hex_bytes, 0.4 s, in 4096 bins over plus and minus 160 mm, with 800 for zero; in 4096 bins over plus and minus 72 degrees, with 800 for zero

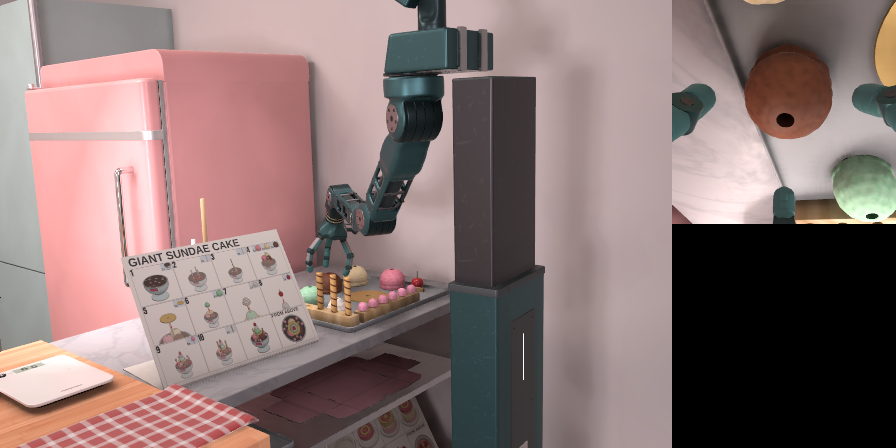R -46 480 2076, -17 98 -2, 9 -1 -100, 105, tips 0 -61 153, 52 30 153, -53 31 153. Base. Camera 563, -1 16 99, 100 4 0

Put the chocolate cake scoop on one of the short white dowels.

83C7E382780080080049D80080E800800800800800800800800800800
